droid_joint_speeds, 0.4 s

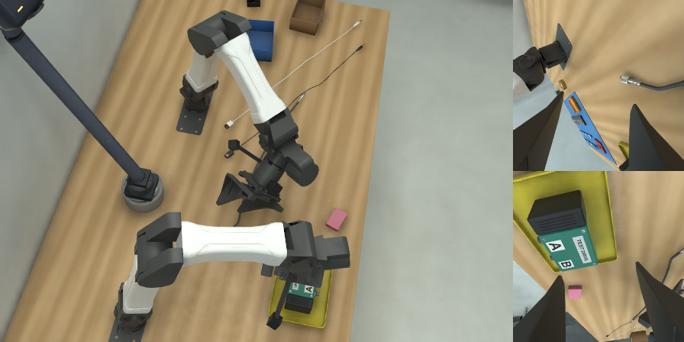R joints 18 16 88 71 69 -71, 389 -171 931, -2 37 -93, -100 0 3, 75. L joints 40 14 111 37 36 -7, 224 -17 903, -39 -73 -56, 65 21 -73, 70. Camera 351 -604 2168, -6 48 -88, 98 20 4

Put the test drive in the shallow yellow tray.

done
